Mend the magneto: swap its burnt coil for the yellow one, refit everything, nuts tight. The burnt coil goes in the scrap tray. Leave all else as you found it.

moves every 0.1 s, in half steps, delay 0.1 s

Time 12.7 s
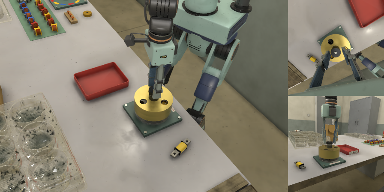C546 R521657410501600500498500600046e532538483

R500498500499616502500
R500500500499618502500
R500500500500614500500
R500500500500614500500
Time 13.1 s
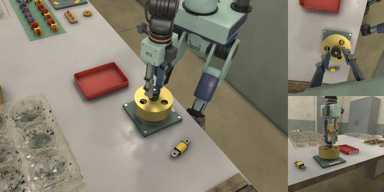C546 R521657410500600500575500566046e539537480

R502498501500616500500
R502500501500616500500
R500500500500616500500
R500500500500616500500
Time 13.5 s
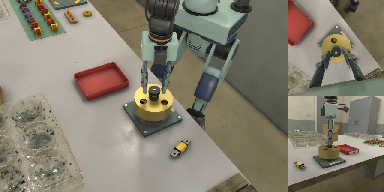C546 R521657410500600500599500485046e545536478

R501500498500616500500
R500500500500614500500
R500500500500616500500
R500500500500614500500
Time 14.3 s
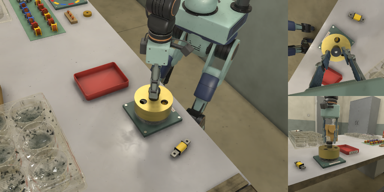C546 R521656410500600500477500403046e554536474

R500500500500614500500
R500500500500616500500
R500502500500616500500
R501502498500616500500
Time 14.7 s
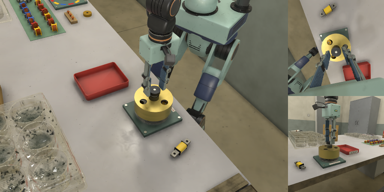C546 R521657410501600500406500465046e562537470

R500502500502614501500
R500500500502614501500
R500500500500590500479
R500500500500542500500
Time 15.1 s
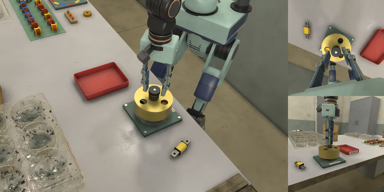C546 R521657410500600500407500537046e567539468

R500500500500510500500
hold
hold
hold
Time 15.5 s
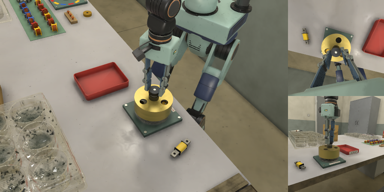C546 R521657410500600500412501547036e568540467

hold
hold
R500500500500450500500
R500500500500402500500
R500500500500386500500
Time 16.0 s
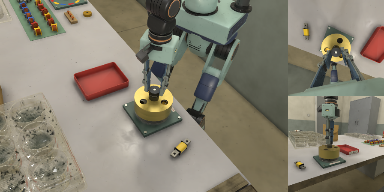C546 R521657410500600500403500524036e567539467

R500500500500384500500
R502500501498386499500
R502500501498382499500
R502500501498384499500
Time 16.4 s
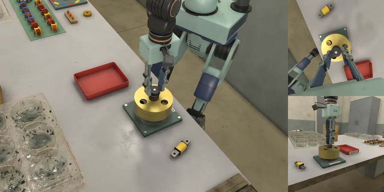C546 R521657410500600500426500432036e559537471

R502500501500384500500
R502498501500382500500
R502498501498386499500
R502498501501384498500
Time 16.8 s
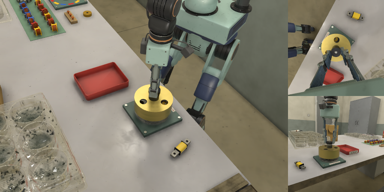C546 R521657410499600500494500400036e555536473

R502498501501384498500
R502498501501384498500
R501498502501384498500
R501498502501384498500
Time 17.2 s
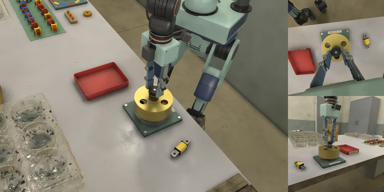C546 R521657410500600500580500440036e548536477

R501498502500386500500
R501498502501384498500
R501498502501386498500
R501498502500386500500
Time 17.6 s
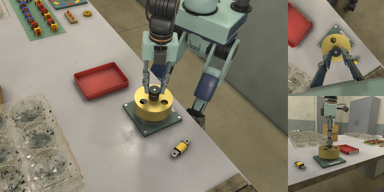C546 R521656410500600499599500511036e543536479

R501498502502382501500
R501498502502384501500
R499498502501384498500
R499498502501386498500
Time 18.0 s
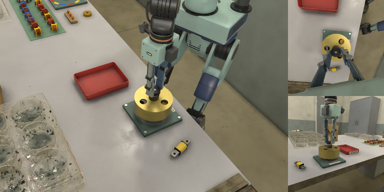C546 R521656410500600499545501589036e536537481

R499498502502384501500
R499498502502384501500
R500498500502384501500
R500498500502384499500
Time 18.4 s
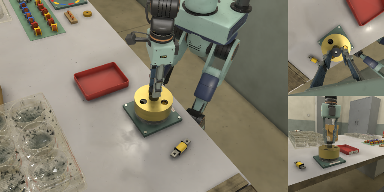C546 R521656410500600499461501592036e530539484

R500498500502382499500
R500500500500384500500
R500500500500392500500
R500498500500434500500
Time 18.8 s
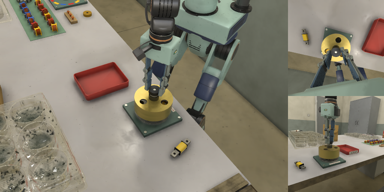C546 R521656410500600500405500531036e522542486

R500500500500474500500
hold
hold
R500500500500502500510
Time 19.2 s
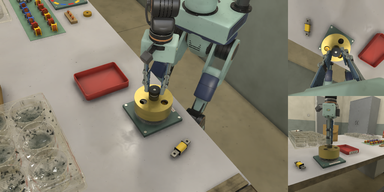C546 R521656410500600500402500520036e521542486

hold
hold
hold
R502500501500508500500
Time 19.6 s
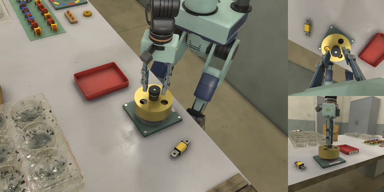C546 R521656410500600500402500521046e521542486

R502498501500548500500
R500498500500590500500
R500498500500612500500
R500498500499616502500
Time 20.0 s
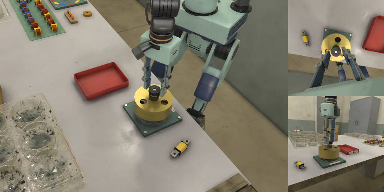C546 R521656410500600500422500562046e524541485

R500500500499614502500
R500500500500614500500
R500500500500616500500
R500500500500616500500
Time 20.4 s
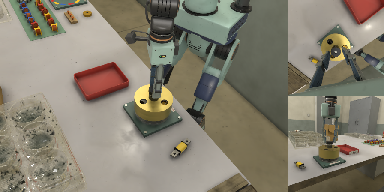C546 R521656410500600500498500600046e532538483

R500500500500614500500
R498500499500618500500
R500500500499616502500
R500500500500616500500
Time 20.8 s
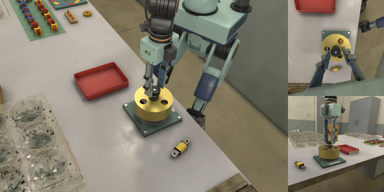C546 R521656410500600500575500566046e538536481

R500500500500616500500
R500500500500614500500
R502500501500614500500
R500500500500616500500
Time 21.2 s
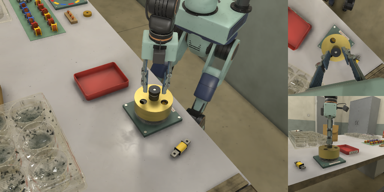C546 R521656410500600500599500485046e544536478

R500500500500616500500
R500500500500614500500
R500500500500616500500
R500500500500616500500
